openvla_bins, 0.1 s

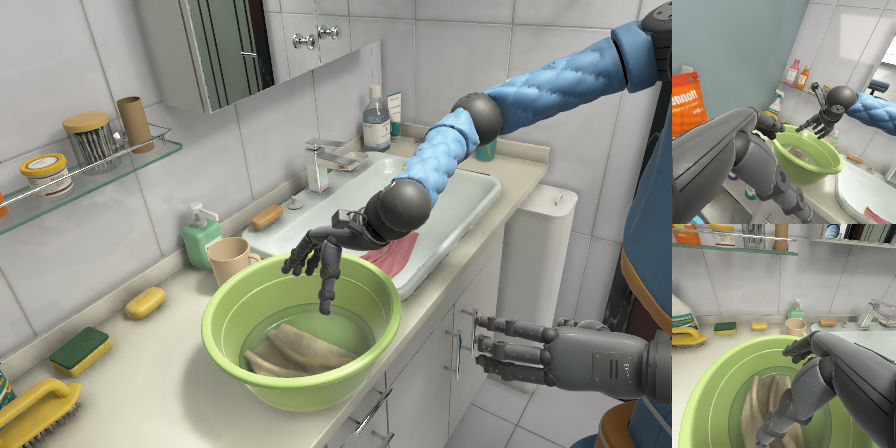R -44 98 825, -39 89 25, -47 -43 77, 96, tips 17 -13 122, 29 106 123, 6 107 125, -18 107 121. L 236 130 642, -30 -4 95, 96 -1 30, 96, tips 17 13 122, 29 -106 124, 6 -107 125, -18 -107 121. Camera 1533, -8 -85 -53

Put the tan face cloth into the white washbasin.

129 135 132 128 128 128 255 128 128 128 128 128 128 128 128 128 128 128 128 129 135 132 128 128 128 255 128 128 128 128 128 128 128 128 128 128 128 128
